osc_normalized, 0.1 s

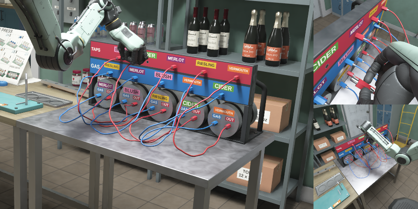R 725 38 248, 35 16 -92, 11 -99 -13, 2, tips 22 39 128, 25 68 131, 8 53 85, -13 49 75. Base. Camera -730 -988 558, 82 51 -25, 54 -84 7

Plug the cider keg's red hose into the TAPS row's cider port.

[0.067, -0.007, -0.032, 0.008, 0.006, -0.036, 1.00, 0.000, 0.000, 0.000, 0.000, 0.000, 0.000, 0.000, 0.000, 0.000, 0.000, 0.000, 0.000, 0.000, 0.000, 0.000]
